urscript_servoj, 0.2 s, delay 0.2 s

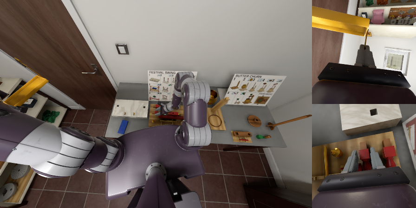R joints 10 57 53 78 105 41 -13, 362 -97 41, 17 62 -77, 96 -27 0, 37. L joints 55 3 17 104 0 -1 1, 363 618 535, 48 68 -55, -82 57 0, 3. Torso joints 904. Base. Camera 5 -12 920, 45 -10 -89, -21 -98 0
servoj([0.1768, 1.0010, 0.9176, 1.3682, 1.8336, 0.7225, -0.2214]) # right
rq_move(155) # right
servoj([0.9584, 0.0442, 0.3028, 1.8221, -0.0086, -0.0168, 0.0117]) # left
rq_move(248) # left
set_torso([0.904])
set_base([0.000, 0.000, 0.0000])

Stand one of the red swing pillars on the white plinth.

servoj([0.1836, 1.0525, 0.9121, 1.3238, 1.8285, 0.7256, -0.2256]) # right
servoj([0.9574, 0.0429, 0.3023, 1.8242, -0.0147, -0.0184, 0.0215]) # left
rq_move(255) # left
set_base([0.000, 0.000, 0.0003])
